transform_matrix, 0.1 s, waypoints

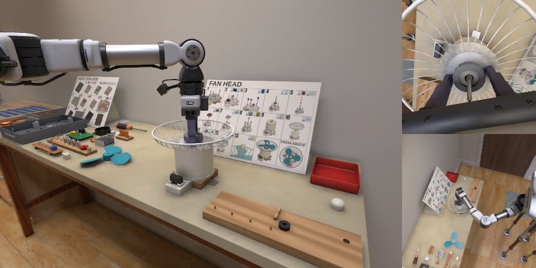R 798 24 936, 0 0 -100, 86 51 0, 66. Base. Camera 314 -320 1140, 79 52 -32, 54 -84 -3
matrix: -0.507 0.862 0.003 0.798 0.862 0.507 -0.003 0.024 -0.004 0.001 -1.000 0.936; gripper: 0.066
base: 0.000 0.000 0.000

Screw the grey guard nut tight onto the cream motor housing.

matrix: -0.506 0.863 0.002 0.797 0.863 0.506 -0.004 0.023 -0.004 0.000 -1.000 0.936; gripper: 0.047
base: 0.000 0.000 -0.001
